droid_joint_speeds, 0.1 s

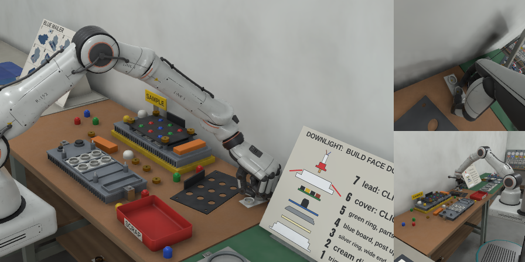R joints 19 49 81 -64 40 79, 735 -323 3, 1 -2 -100, 39 -92 2, 11, tips 24 42 154, 25 88 156, 9 61 92, -14 58 82, -31 59 74. Torso joints 502. Base. Camera -459 -1275 909, 64 65 -41, 72 -69 1

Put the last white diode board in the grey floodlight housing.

[-0.04, -0.34, 0.18, 0.13, 0.14, -0.22, 1.00, 0.000, 0.000, 0.000, 0.000, 0.000, 0.000, 0.000, 0.000, 0.000, 0.000, 0.000, 0.000, -0.004, 0.004, -0.010, 0.000, 0.000, 0.000, 0.00]
